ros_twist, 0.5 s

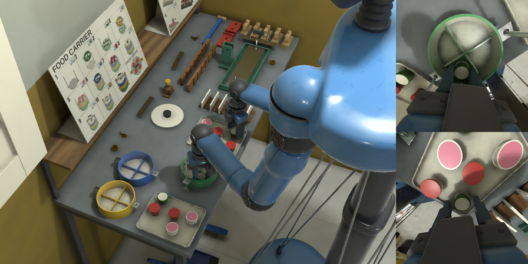R 448 -222 856, 0 0 -100, 85 -52 0, 54. L 439 40 863, 1 0 -100, -73 -69 0, 37. Base. Camera -142 965 2315, 36 -56 -74, -84 -54 0

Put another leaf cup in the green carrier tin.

right_twist: {linear: {x: 0.001, y: 0.000, z: 0.000}, angular: {x: 0.00, y: 0.00, z: 0.00}}
right_gripper: {position: 0.036}
left_twist: {linear: {x: 0.001, y: 0.000, z: -0.001}, angular: {x: 0.00, y: 0.00, z: 0.00}}
left_gripper: {position: 0.052}
cmd_vel: {linear: {x: 0.000, y: 0.000}, angular: {z: 0.000}}
